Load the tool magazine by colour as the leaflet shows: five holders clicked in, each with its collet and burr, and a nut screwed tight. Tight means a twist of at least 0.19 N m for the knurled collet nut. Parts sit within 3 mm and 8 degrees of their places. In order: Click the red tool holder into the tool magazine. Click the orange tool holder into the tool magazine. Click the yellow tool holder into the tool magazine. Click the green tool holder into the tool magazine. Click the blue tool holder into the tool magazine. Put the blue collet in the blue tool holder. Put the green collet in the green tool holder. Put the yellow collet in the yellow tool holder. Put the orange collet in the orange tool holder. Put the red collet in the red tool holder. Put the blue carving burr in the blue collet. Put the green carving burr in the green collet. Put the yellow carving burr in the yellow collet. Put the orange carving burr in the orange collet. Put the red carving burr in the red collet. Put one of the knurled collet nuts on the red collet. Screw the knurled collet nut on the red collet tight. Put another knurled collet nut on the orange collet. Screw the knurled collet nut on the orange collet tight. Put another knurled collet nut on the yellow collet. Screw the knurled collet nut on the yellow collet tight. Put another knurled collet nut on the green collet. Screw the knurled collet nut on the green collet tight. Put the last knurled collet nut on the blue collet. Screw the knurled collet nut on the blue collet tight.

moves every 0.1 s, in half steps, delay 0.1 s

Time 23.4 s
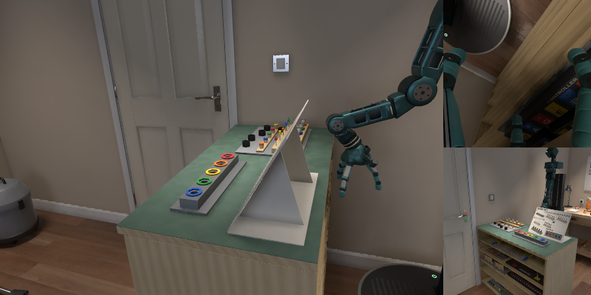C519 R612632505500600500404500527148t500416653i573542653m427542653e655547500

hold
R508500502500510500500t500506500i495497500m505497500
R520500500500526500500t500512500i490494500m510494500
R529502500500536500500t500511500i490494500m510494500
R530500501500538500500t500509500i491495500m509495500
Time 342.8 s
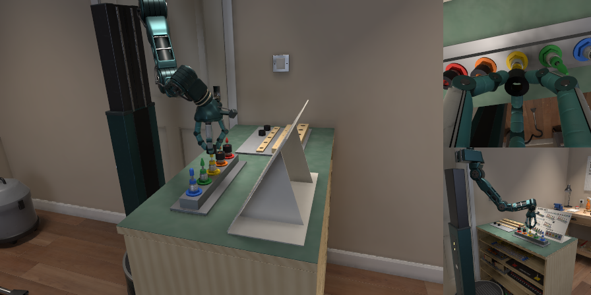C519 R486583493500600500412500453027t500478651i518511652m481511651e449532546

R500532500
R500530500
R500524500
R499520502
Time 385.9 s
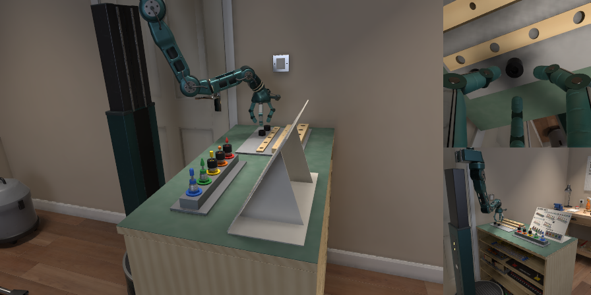C519 R544595616500600500406500466054t500465652i530518652m469518652e462545601

hold
hold
hold
hold
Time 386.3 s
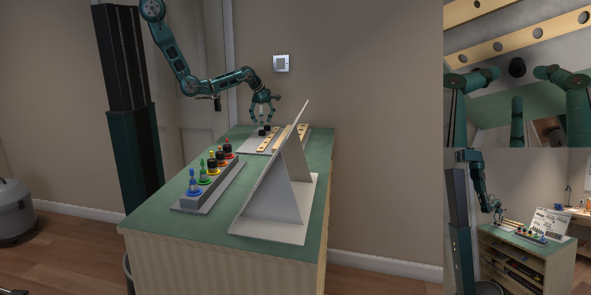C519 R544595616500600500406500465054t500465652i530518652m469518652e462545601

R500522500t500504500i496498500m504498500
R500544500
R498554499t500504500m504498500
R498548499t500504500i496498500m504498500
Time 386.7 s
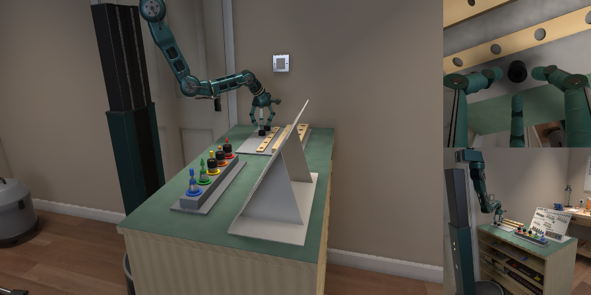C519 R544601616500600500406500465047t500468652i528516652m472516652e462545601

R498536499t500504500m504498500
R500524500t500504500i496498500m504498500
R500512500t500504500i496498500m504498500
Rt500504500m504498500
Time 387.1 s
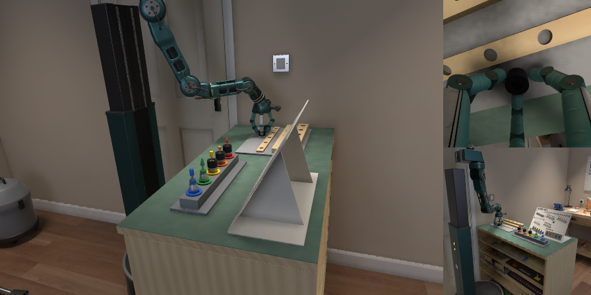C519 R544608616500600500406500465038t500473652i524514652m476514652e462545601

Rt500504500i496498500m504498500
Rt500504500i496498500m504498500
Rt500499500m501500500
Rt500505498i493496497m508495496
Rt500516493i480489489m521488488
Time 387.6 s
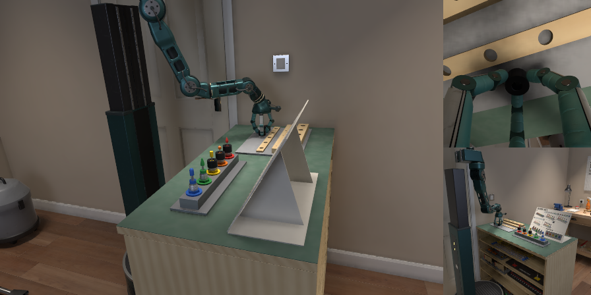C519 R544608616500600500406500465032t500476652i520512653m479512653e462545601

Rt500521490i476486485m526485484
R500496500m524486486
R497474492t500519491
R491452481
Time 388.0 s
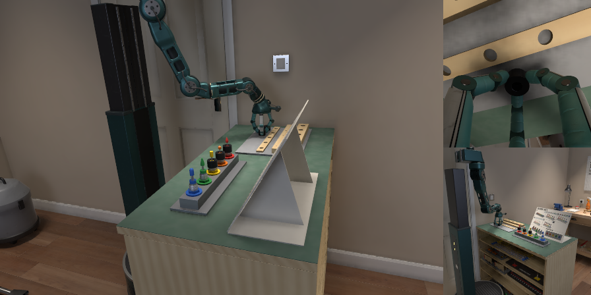C519 R544608616500600500406500465028t500478652i519511651m481511652e462545601

R481440456500502500500
R470440433t500520490i476486485m525485485
R462446416499502502500t500523488i473484482m528483482
R459456408499502502500t500525486i470482479m531482479
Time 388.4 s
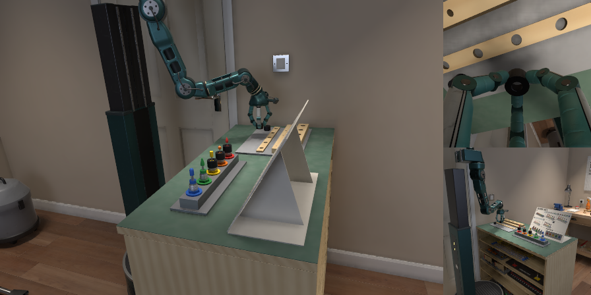C519 R539596606501600500406501466028t500478652i519511651m481511652e457547598

R459464403t500526485i469482477m532481477
R460468402499502502500m532481477
R458470401m532481477
R457470403499502502500
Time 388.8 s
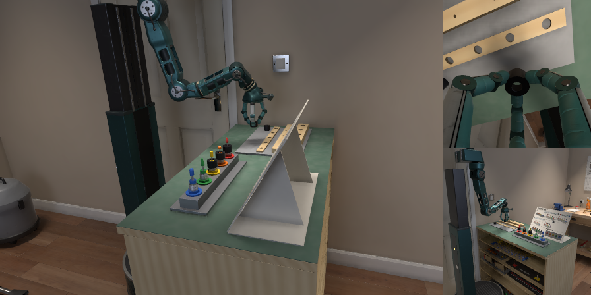C519 R530588585500600500405500468027t500478651i519511651m481511651e452548593

R457472403
R458472401
R459474399
R459476399500502500500
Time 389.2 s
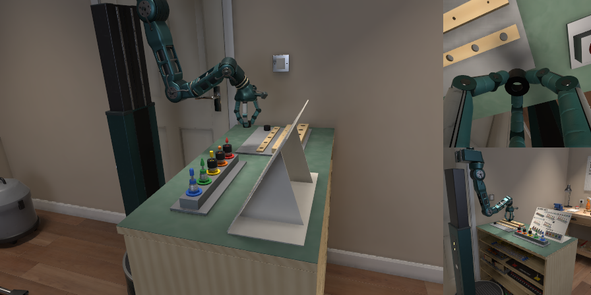C519 R521582565500600500405500468027t500478651i519511651m481511651e450548588

R459478399
R459480399
R457482398
R456482400
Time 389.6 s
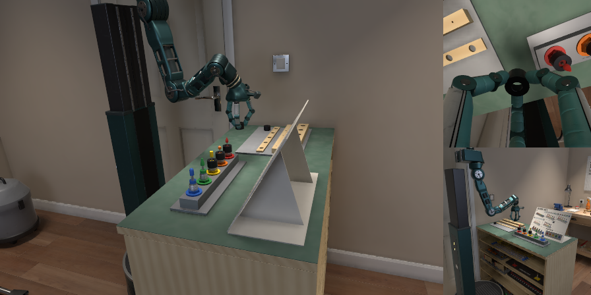C519 R512577543501600501405501469027t500478651i519511651m481511651e451547580

R458484401
R456486400
R455486399497498501500
R455488399
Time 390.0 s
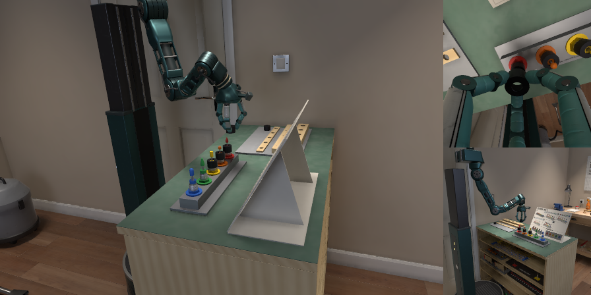C519 R502574522501600501405501469027t500478651i519511651m481511651e452543568

R454490401
R453492403
R451496402499498502500
R451500402
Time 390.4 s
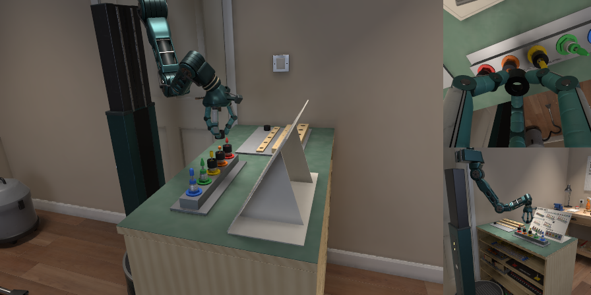C519 R492573501500600500405500468027t500478651i519511651m481511651e451537554

R452506405500498500500
R454510410
R460512426498498499500
R471512444497498501500
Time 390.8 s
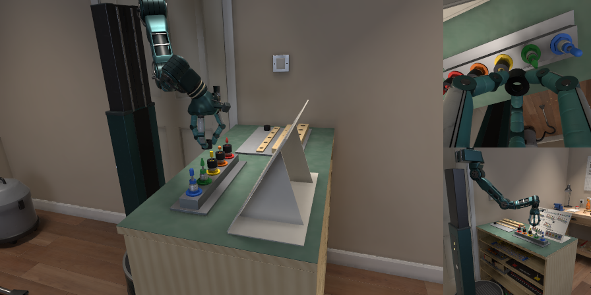C519 R482574481500600501406501466027t500478651i519511651m481511651e449526539

R485508471
hold
hold
hold
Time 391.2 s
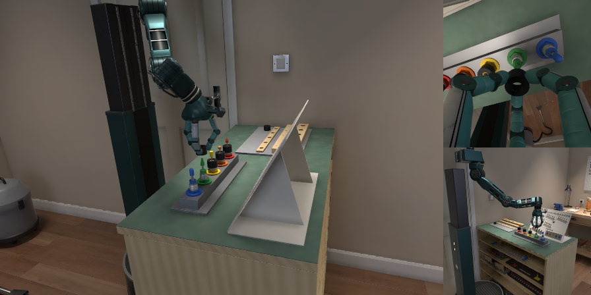C519 R479576475500600500406500466027t500478651i519511651m481511651e447521533

hold
R500498500
hold
Re499510497
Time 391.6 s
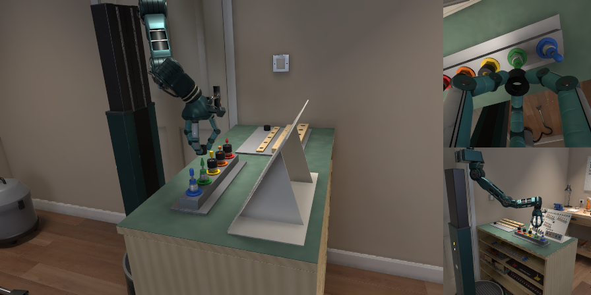C519 R479576475500600500406500466027t500478651i519511651m481511651e447521534

R500498500e499520497
Re500526496
Re500528496
Re501532494
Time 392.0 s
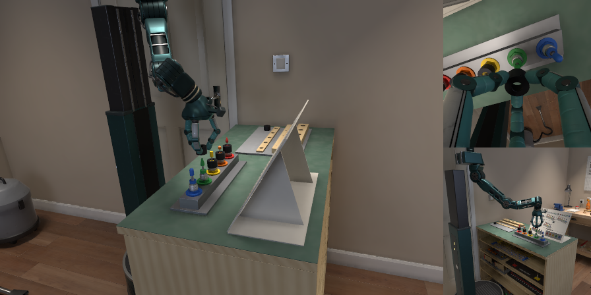C519 R479576475500600500406500466027t500478651i519511651m481511651e447524533

Re501532494
Re502530492
Re502530492
Re502528492
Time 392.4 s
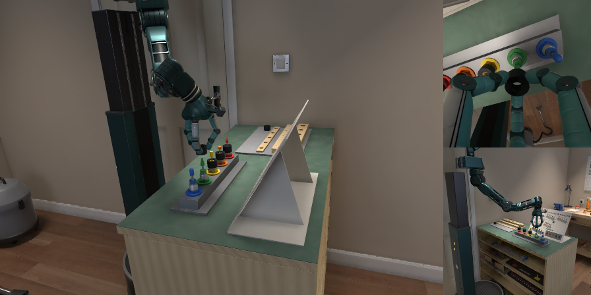C519 R479576475500600499406500466027t500478651i519511651m481511651e448531532

Re502524492
R500500500e501518494
Re500512496
hold
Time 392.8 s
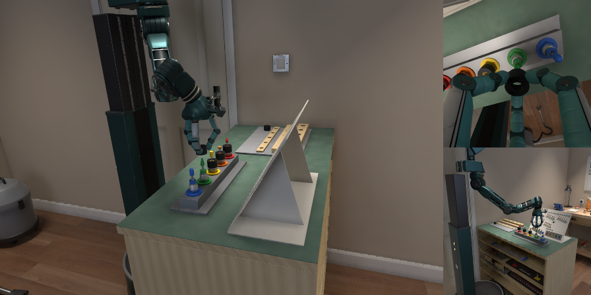C519 R479576475500600500406500466027t500478651i519511651m481511651e448537531

hold
R499502502
R499510502
R500520500i469482478m532480477
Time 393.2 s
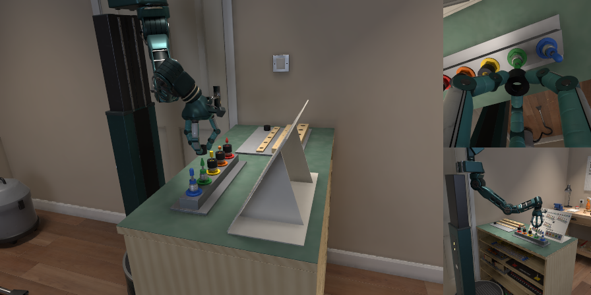C519 R479576475500600500406500466027t500478651i519511651m481511651e448537531

R500528500m532480477
R500530500m532480477
R500530500m532480477
R500528500m532480477
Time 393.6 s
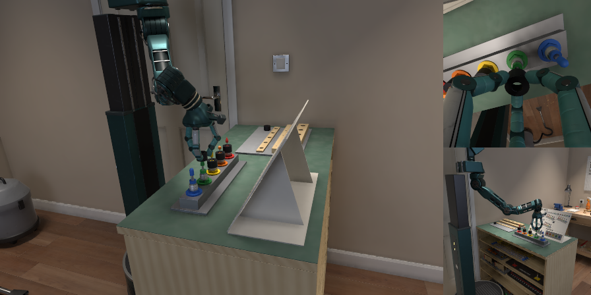C519 R479582475500600500406500466027t500478651i519511651m481511651e448539532

R499528502m532480477
R499528502m532480477
R500528500m532480477
R500526500m532480477
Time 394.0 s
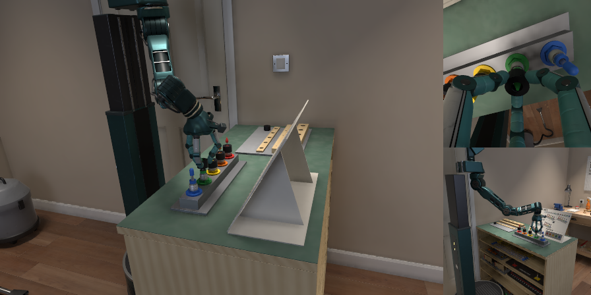C519 R479588475500600500406500466027t500478651i519511651m481511651e447540533

R500524500m532480477
R500520500m532480477
R500516500m532480477
R500512500m532480477
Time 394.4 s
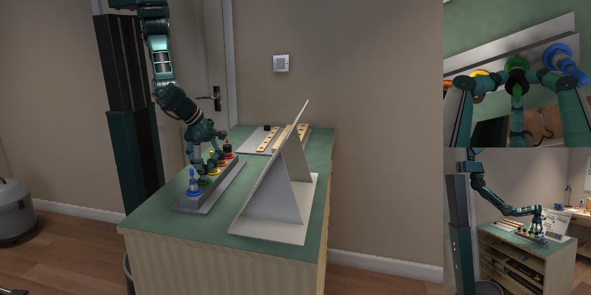C519 R479593475500600500406500466027t500478651i519511651m481511651e447541533

Rm532480477
R500504500500508500500m532480477
R500504500500544500500i469481478m532480477
R500504500500586500500i469481478m532480477
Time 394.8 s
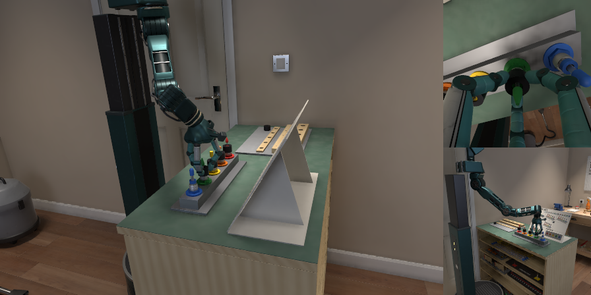C519 R479594475500600500404500471027t500479651i519511651m481511651e447541534

R500504500500608500500i469481478m532480477
R499504502500612500500i469481478m532480477
R499504502500614500500i469481478m532480477
R502504501500610500500i469481478m531480477
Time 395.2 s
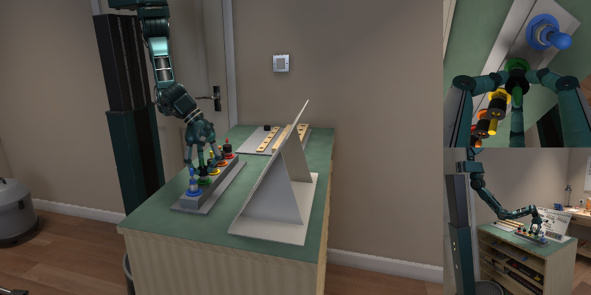C519 R479594475500600500411500545027t500478651i519511651m481511651e446550543

R502504501498586499500i469481478m531480477
R502504501497560501500i469481478m531480477
R502504501499532502500i469481478m531480477
Rm531480478
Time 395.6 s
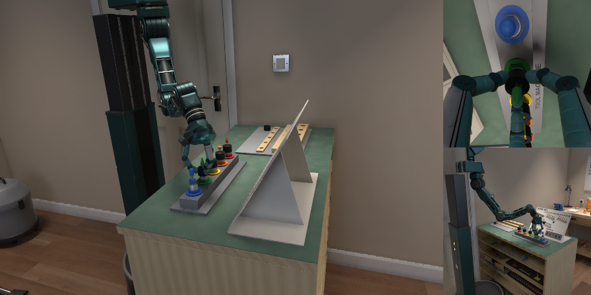C519 R479594475500600500448500585027t500479651i519511651m481511651e448555550

R502504501500502500500m531480478
Rm531480478
Rt500520490i476485485m525484485
Rt500507497i491495496m509494496
R502502501t500499500i500500501m500500501
R502498501t500499500i501500500m499501500
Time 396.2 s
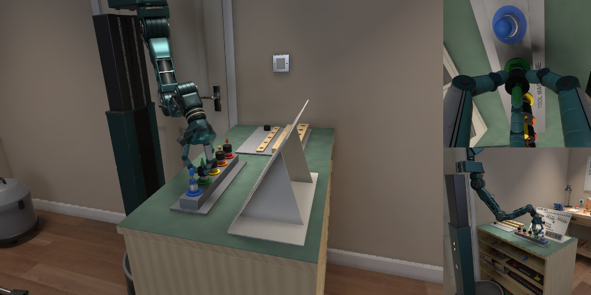C519 R479594475500600499450501586029t500478651i520511651m480511652e449555550

R502496501502492501500t500499500i501501500m499501500
R502498501502454501500t500499499i501501499m499501499
R499498502500412500500t500498499i501501499m498501499
R498498499500390500500m498501500
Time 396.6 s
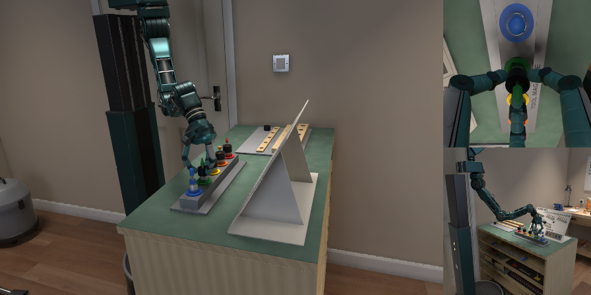C519 R479593476499600500432499573034t500475651i522513652m479512652e448554549

R498498499501386498500t500499500
R501498498501386498500i501500500
R501500498501386498500t500499501m499501501
R501500498501386498500m499501500
